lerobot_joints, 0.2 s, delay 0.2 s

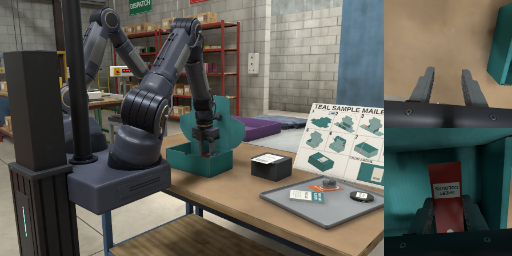R joints -29 54 -19 99 -11 29 26, 491 -78 67, 10 0 -99, 0 -100 0, 40. L joints -29 34 -33 111 -4 34 3, 450 203 147, 10 0 -99, 1 -100 0, 38. Torso joints 564. Base. Camera -543 -927 443, 73 66 -19, 67 -74 -2
{"right_j1.pos": -28.7, "right_j2.pos": 54.2, "right_j3.pos": -19.1, "right_j4.pos": 98.5, "right_j5.pos": -11.3, "right_j6.pos": 29.4, "right_j7.pos": 25.8, "right_grip.pos": 37, "left_j1.pos": -28.7, "left_j2.pos": 33.9, "left_j3.pos": -33.4, "left_j4.pos": 111.1, "left_j5.pos": -3.7, "left_j6.pos": 33.6, "left_j7.pos": 3.2, "left_grip.pos": 35, "t1.pos": 564.1, "forward.pos": 0.0, "left.pos": 0.0, "turn_left.pos": 0.0}

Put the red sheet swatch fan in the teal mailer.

{"right_j1.pos": -26.5, "right_j2.pos": 60.8, "right_j3.pos": -18.9, "right_j4.pos": 97.4, "right_j5.pos": -11.2, "right_j6.pos": 23.6, "right_j7.pos": 26.0, "right_grip.pos": 48, "left_j1.pos": -28.7, "left_j2.pos": 33.8, "left_j3.pos": -33.4, "left_j4.pos": 111.1, "left_j5.pos": -3.7, "left_j6.pos": 33.6, "left_j7.pos": 3.2, "left_grip.pos": 35, "t1.pos": 564.1, "forward.pos": 0.0, "left.pos": -0.2, "turn_left.pos": 0.0}
